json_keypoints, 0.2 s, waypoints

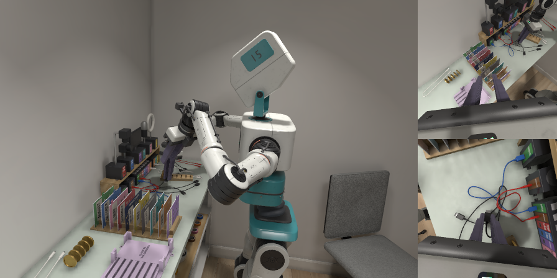R 535 -236 79, 8 17 -98, 90 -43 1, 18. L 408 212 370, 47 -33 -82, -57 -82 0, 30. Base. Camera 128 1218 767, 12 -95 -29, -99 -14 5
{"right": {"points": [524.9, -256.4, 196.9, 518.0, -228.2, 78.9, 552.2, -244.4, 79.1]}, "left": {"points": [351.7, 251.7, 467.9, 393.9, 191.8, 369.6, 422.6, 232.9, 369.7]}, "base": [0.0, 0.0, 0.000]}

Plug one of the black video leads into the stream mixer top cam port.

{"right": {"points": [529.1, -266.1, 195.8, 536.6, -238.4, 78.9, 553.4, -249.9, 79.0]}, "left": {"points": [351.7, 251.7, 467.9, 393.9, 191.9, 369.6, 422.6, 233.0, 369.7]}}
